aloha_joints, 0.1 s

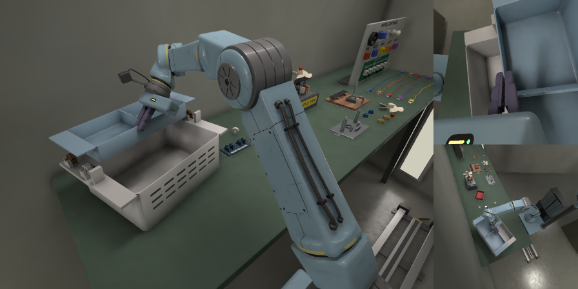R joints 2 34 -6 71 7 117 26, 603 84 1090, -18 70 -69, 97 25 -1, 2. Torso joints 442. Base. Camera 63 280 1387, 64 -54 -55, -64 -77 0
[0.028, 0.589, -0.104, 1.245, 0.115, 2.034, 0.445, 0.03, 0.442, 0.000, 0.000, 0.000]

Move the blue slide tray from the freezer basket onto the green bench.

[0.025, 0.570, -0.090, 1.167, 0.074, 2.116, 0.476, 0.00, 0.442, 0.000, 0.000, 0.000]
